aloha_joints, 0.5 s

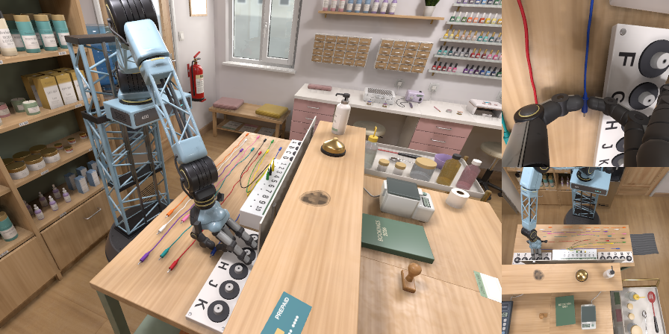R joints 31 55 10 91 -6 27 -33, 767 -285 9, 15 4 -99, 96 21 16, 5, tips 0 -15 158, 30 125 157, 0 13 160, -30 125 157. Torso joints 591. Camera 1168 -727 682, -46 72 -52, 83 56 4
[0.542, 0.957, 0.179, 1.592, -0.100, 0.478, -0.580, 0.03, 0.000, -0.015, 0.158, 0.030, 0.125, 0.157, 0.000, 0.013, 0.160, -0.030, 0.125, 0.157, 0.591]

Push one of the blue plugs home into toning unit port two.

[0.539, 0.957, 0.178, 1.592, -0.100, 0.480, -0.578, 0.00, 0.000, -0.009, 0.154, 0.030, 0.117, 0.163, 0.000, 0.001, 0.153, -0.030, 0.117, 0.163, 0.591]
